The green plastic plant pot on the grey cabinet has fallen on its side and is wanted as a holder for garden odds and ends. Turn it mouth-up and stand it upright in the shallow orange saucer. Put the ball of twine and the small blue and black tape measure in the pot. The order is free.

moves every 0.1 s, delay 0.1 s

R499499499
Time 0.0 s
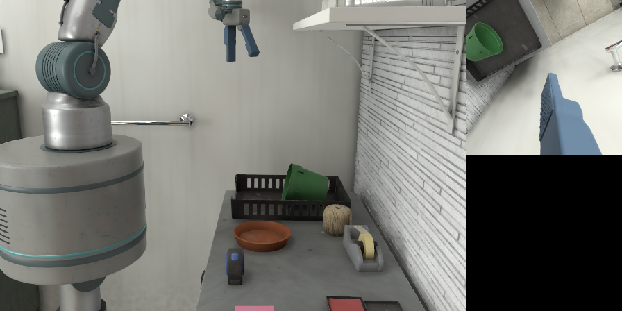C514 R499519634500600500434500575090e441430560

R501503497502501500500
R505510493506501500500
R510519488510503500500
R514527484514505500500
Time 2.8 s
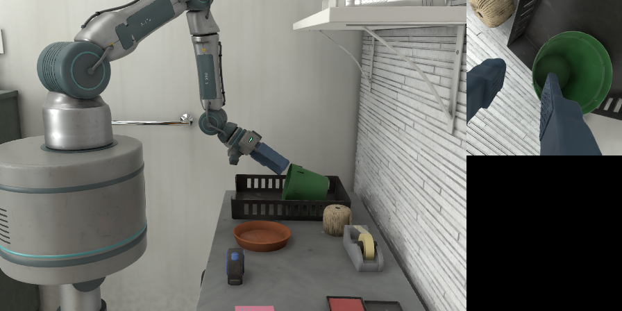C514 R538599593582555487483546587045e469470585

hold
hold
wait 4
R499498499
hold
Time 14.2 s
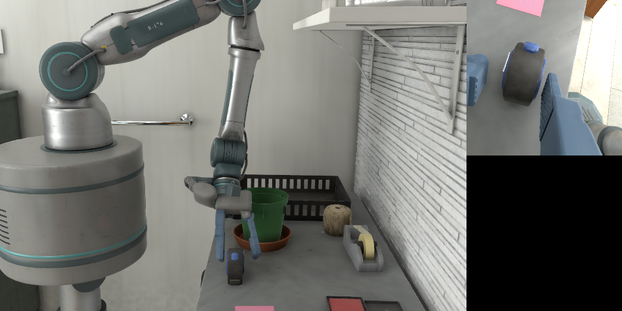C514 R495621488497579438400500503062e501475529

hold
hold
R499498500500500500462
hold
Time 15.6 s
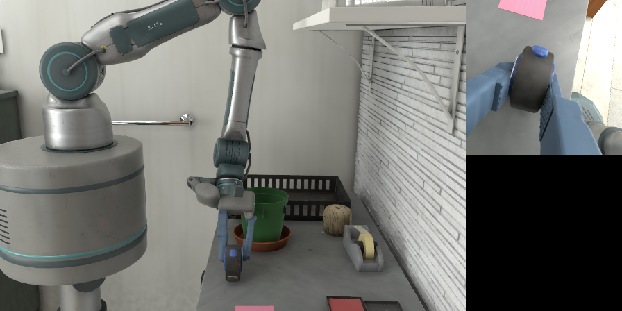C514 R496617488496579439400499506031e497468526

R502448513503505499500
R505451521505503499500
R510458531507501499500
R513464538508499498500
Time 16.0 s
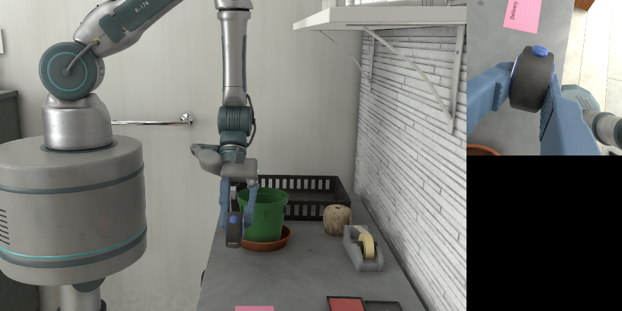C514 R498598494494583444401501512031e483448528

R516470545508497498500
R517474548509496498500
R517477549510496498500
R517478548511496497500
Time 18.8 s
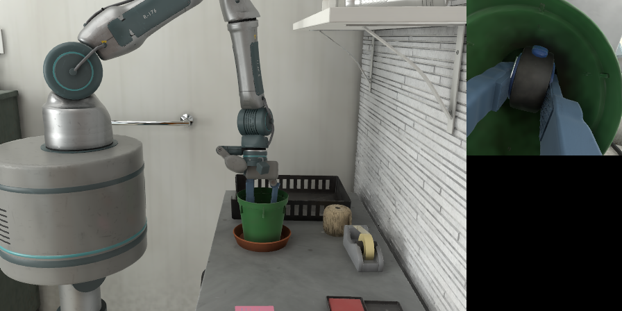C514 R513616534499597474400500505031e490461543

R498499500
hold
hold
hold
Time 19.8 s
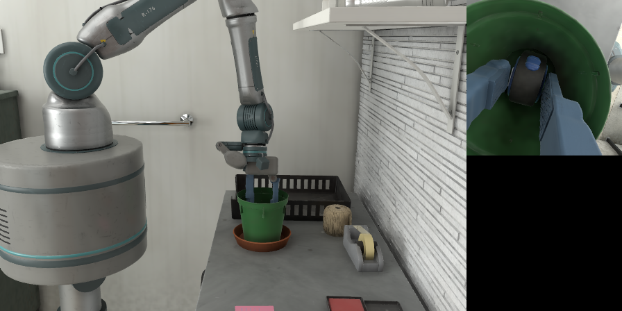C514 R513612534499597474400500505040e488459543

R499452500
R499450501499499500505
R508453505499497500500
R519463511497493500515
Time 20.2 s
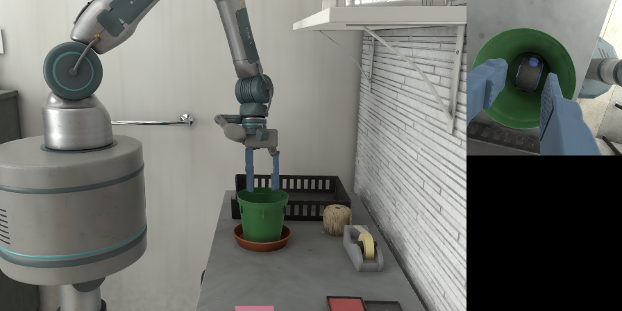C514 R514591534500596473400501502045e474442539

R532483519495489500500
R541501524493486499511
R545511526491485498500
R545513526491485496511
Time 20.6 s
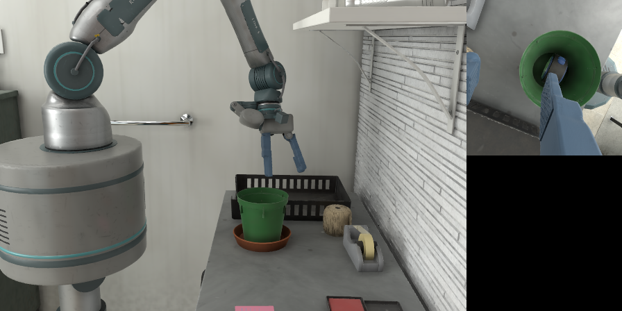C514 R529589543506593465401501484069e477448546

R544513526491485495500
R544513525491486495509
R543516520490487495500
R540520514490488496500
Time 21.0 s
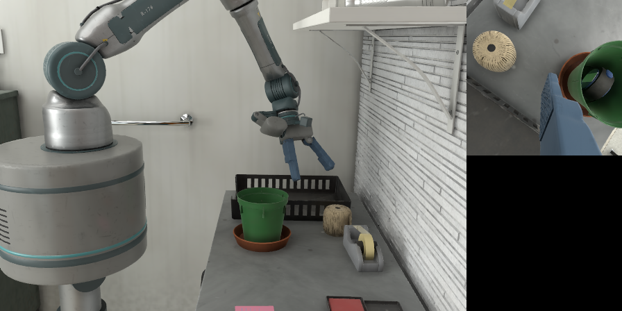C514 R548595553519587455406502465089e484461556

R528520504491491497500
R516517496493495498500
R505509494496498499500
hold
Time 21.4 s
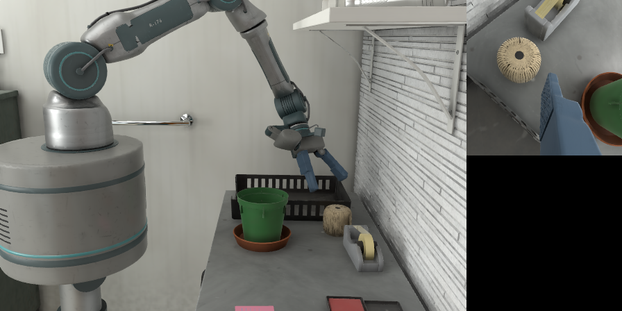C514 R556602553524582448409500458089e489470560

hold
R498499500
R499500499
R501504494
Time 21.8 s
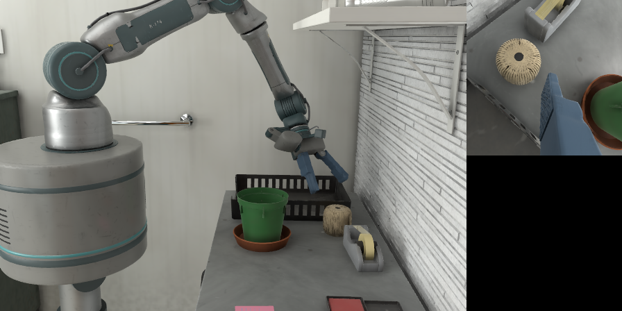C514 R556602553524582448409500458089e489472560

R503508489
R505514484
R507518481
R506521482
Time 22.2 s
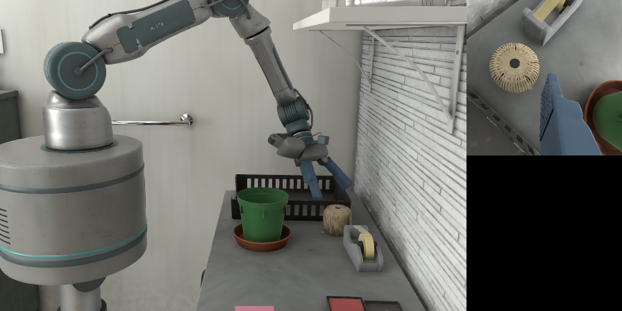C514 R558608547524582448409500458089e493476557

R505521487
R503518492
R503514496
R503510499
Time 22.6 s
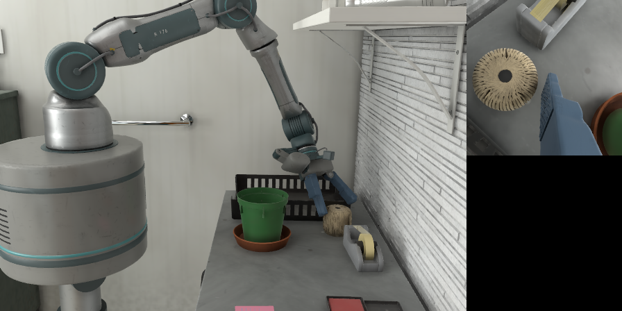C514 R561616543524582448409500458089e497482556

R502509500
hold
R500501500
hold
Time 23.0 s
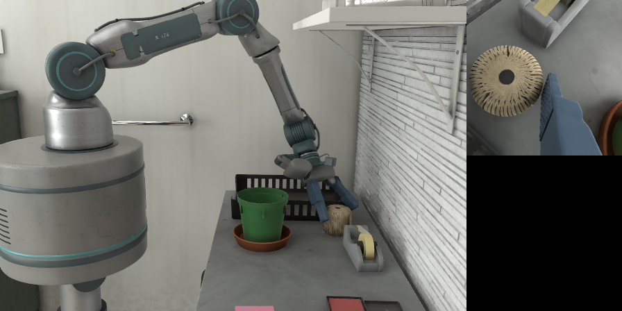C514 R562619543524582448409500458089e498485556

R499499500500499500475
R498498500
R498498500
hold
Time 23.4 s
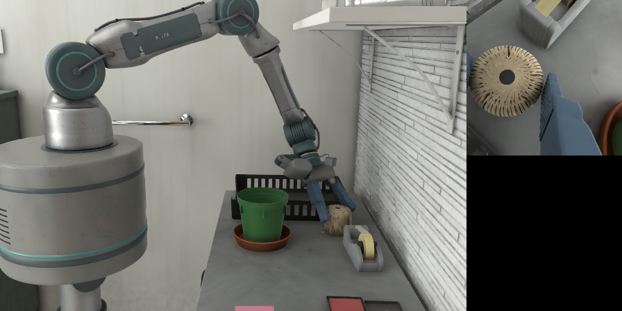C514 R562619543524582448410500457070e497485556

hold
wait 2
R499498500500500499490
hold
hold
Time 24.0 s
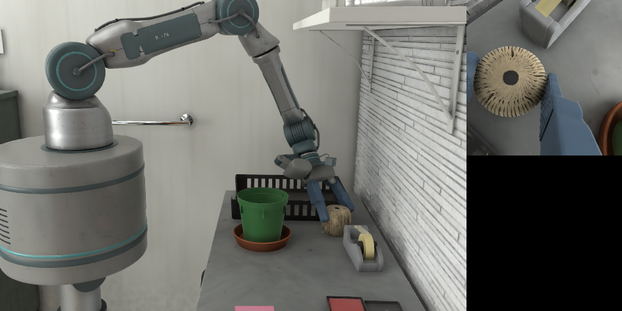C514 R562619543525582448410500457070e497485556

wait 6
R498488500501502499500
R498476500503503498500
R497460500505505497500
R492451498506506497500
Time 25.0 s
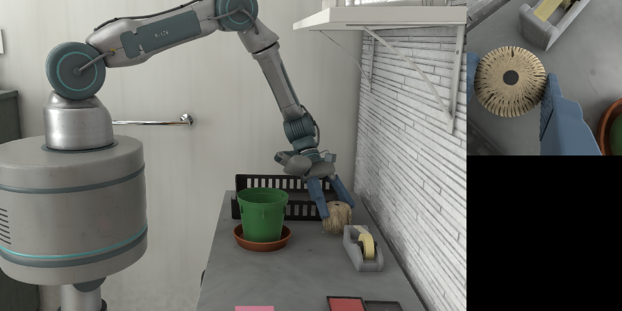C514 R562615543525583449409502459070e496481555

R481448496506507498500
R468453493506507500500
R459459491505507501500
R454463489505507502500
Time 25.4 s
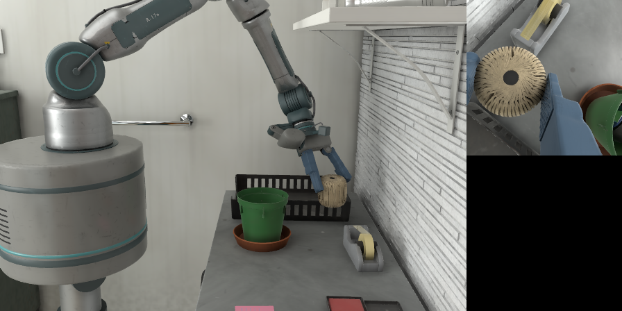C514 R553594541523587455406508468070e485457549

R450468489504507503500
R448472488504507503500
R446477488504507503500
R445480488504507504500
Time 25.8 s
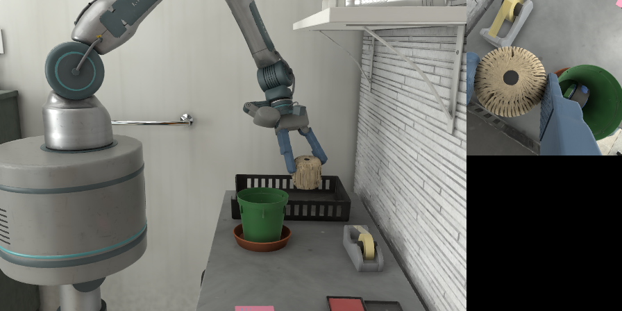C514 R534581536517590459403508478070e472441543

R445484488503507504500
R449490489502507505500
R463503493502506505500
R479514496501505505500
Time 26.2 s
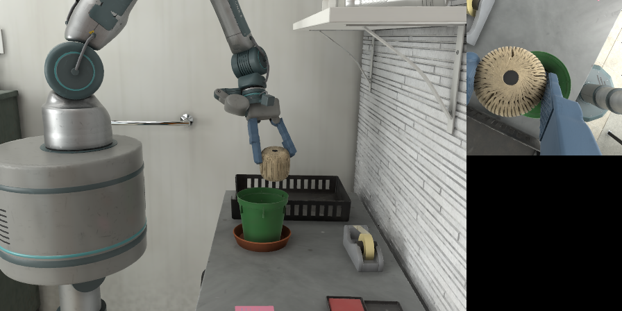C514 R515576532510592462401504486070e463434539

R492513499
hold
R498499500
hold
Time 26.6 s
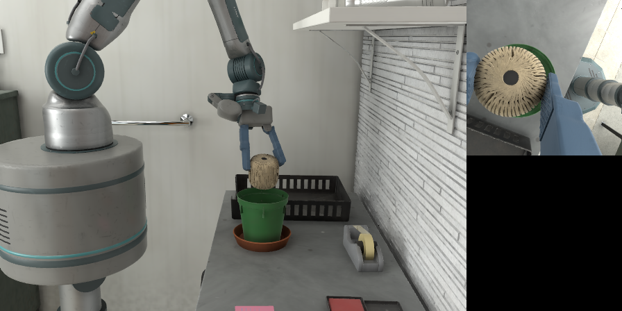C514 R510580532503593463400500490070e466436540

R499500499
R500507499
R501517498
R500526498
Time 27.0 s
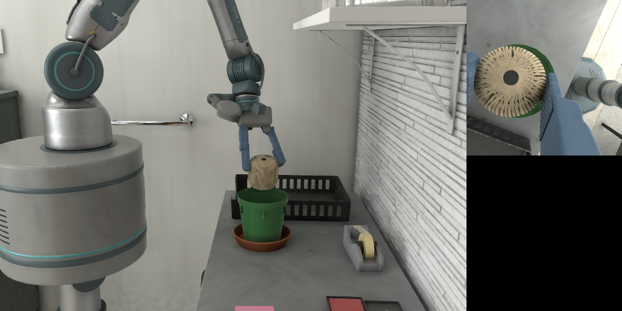C514 R510581531504593463400500490070e467436540

R499530499
R498526500
R498520500
R498512500
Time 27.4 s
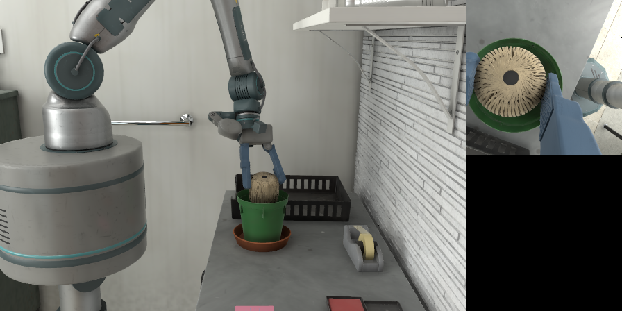C514 R510593530503593462400500490070e475444543

R498508500
R499503500
R499502500500501500512
hold
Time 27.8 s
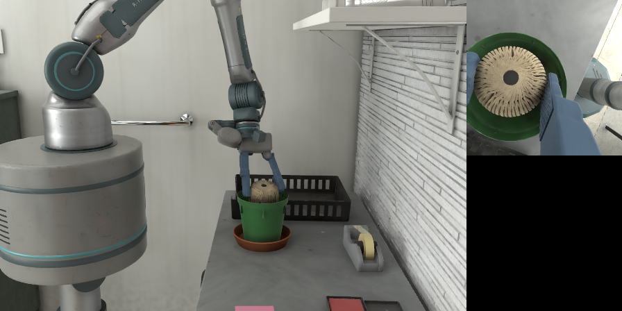C514 R510598530504593463400500490070e478448544

hold
hold
hold
hold
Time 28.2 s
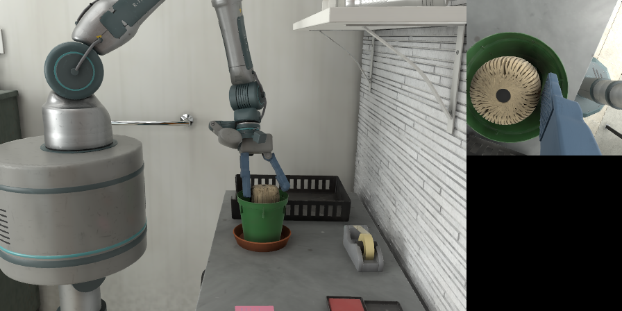C514 R510598530503593463400500491082e478448544

hold
hold
R497491500
R496481500
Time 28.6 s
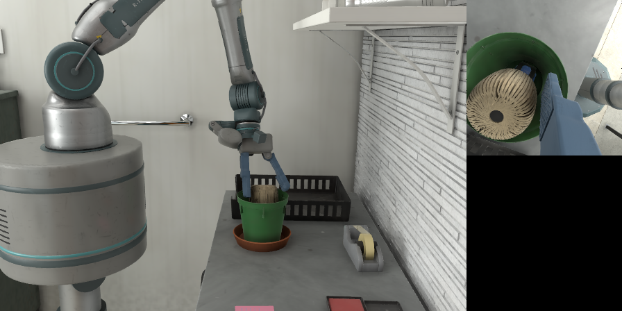C514 R510598530503593463400500491082e478447544

R496467500500499498500
R497457500500499496500
R500451500501500490500
R501452500502500485500
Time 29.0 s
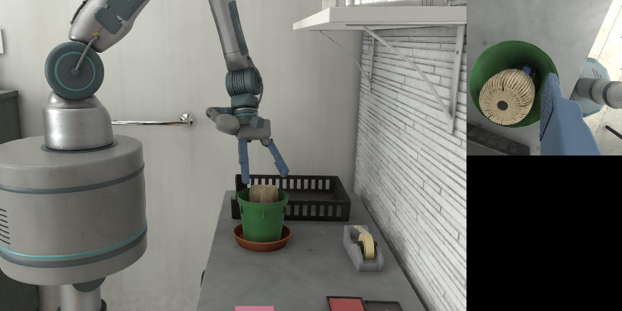C514 R510586531506593463401503490082e469439541

R501461500503500485500
R501472501503500488500
R501486501
R500495500
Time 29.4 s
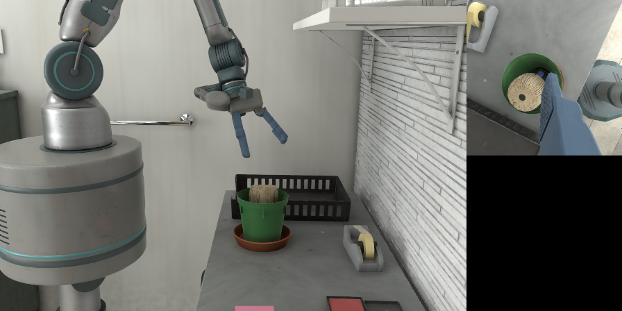C514 R510569531525591467403523491082e452427536

R500499500500501500500
hold
R498499499500500499500
hold
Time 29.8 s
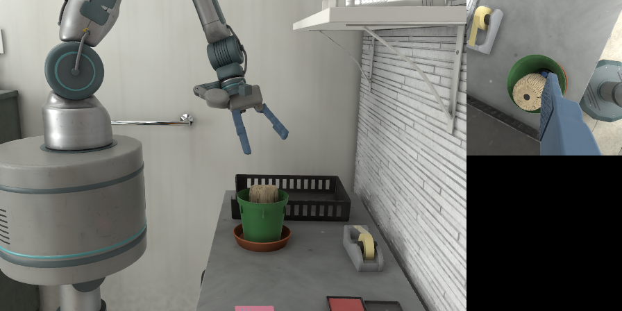C514 R511569531525591467403524492082e452427535

R498499500
hold
hold
hold
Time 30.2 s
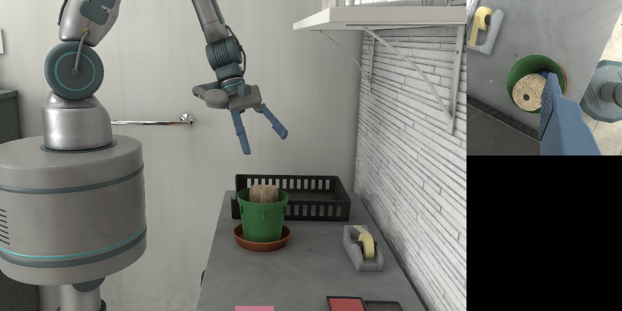C514 R511569531526591467403524491082e452427536

hold
hold
hold
hold
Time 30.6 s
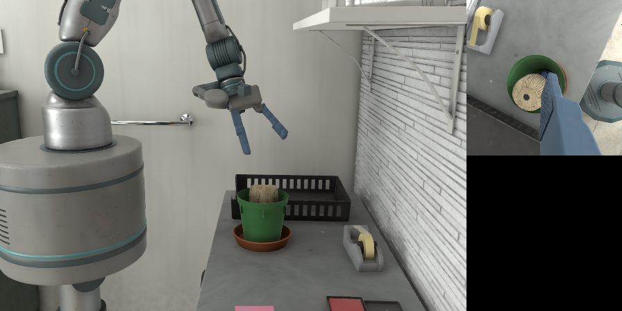C514 R511569531526591467403524491082e452427536

hold
hold
hold
hold
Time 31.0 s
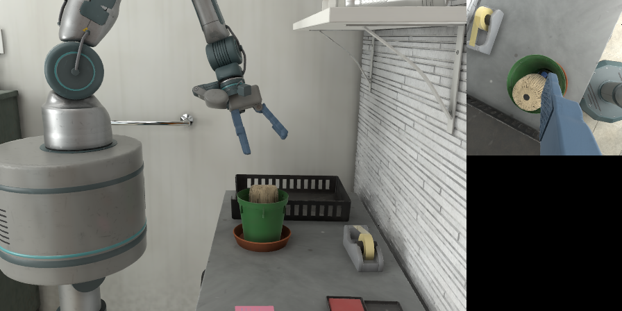C514 R511569531526591467403524491082e452427536

done
